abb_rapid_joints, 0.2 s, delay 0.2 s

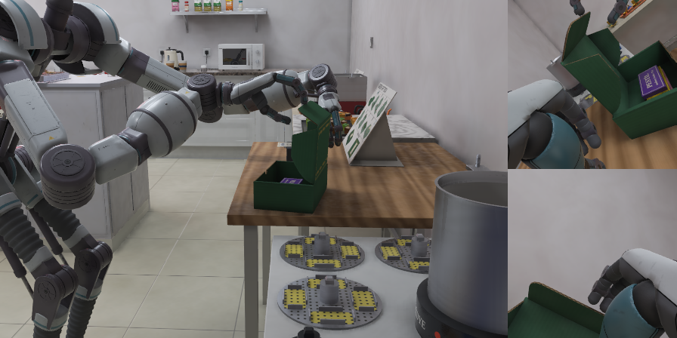R joints 73 26 -56 114 -22 -65 69, 822 36 308, 78 14 -61, 62 0 78, 55, tips 21 22 153, 30 98 153, 6 98 154. L joints 78 33 -26 66 87 -76 -65, 899 272 176, 19 -23 -96, -31 91 -28, 16, tips 22 -39 154, 30 -76 154, 6 -76 154. Torso joints 428. Base. Camera 1109 -1326 492, -27 93 -25, 96 28 -1
T_ROB_R: MoveAbsJ [72.8,25.6,-55.8,114.0,-22.3,-65.1,69.2], vmax, fine, tool0;
T_ROB_R: g_MoveTo 55.0;
T_ROB_R: Set_thumb [21.3,22.4,152.9];
T_ROB_R: Set_index [29.9,97.9,152.9];
T_ROB_R: Set_middle [5.9,97.5,154.0];
T_ROB_L: MoveAbsJ [78.3,33.1,-25.7,65.9,87.4,-76.4,-65.2], vmax, fine, tool0;
T_ROB_L: g_MoveTo 16.2;
T_ROB_L: Set_thumb [21.5,-39.5,153.8];
T_ROB_L: Set_index [29.6,-76.0,154.1];
T_ROB_L: Set_middle [5.8,-76.3,154.2];
Set_torso [428.1];
Set_base [0.0,0.0,0.0];

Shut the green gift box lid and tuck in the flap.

T_ROB_R: MoveAbsJ [80.5,26.0,-50.2,111.9,7.4,-68.8,62.8], vmax, fine, tool0;
T_ROB_R: g_MoveTo 52.4;
T_ROB_R: Set_thumb [21.4,22.4,153.2];
T_ROB_R: Set_index [29.9,93.9,154.6];
T_ROB_R: Set_middle [5.9,95.1,154.4];
T_ROB_L: MoveAbsJ [78.3,33.1,-25.8,65.8,87.4,-76.4,-65.2], vmax, fine, tool0;
T_ROB_L: g_MoveTo 16.3;
T_ROB_L: Set_thumb [21.6,-39.5,153.8];
T_ROB_L: Set_index [29.6,-75.9,154.1];
T_ROB_L: Set_middle [5.8,-76.5,154.3];
Set_base [0.1,-0.1,0.0];
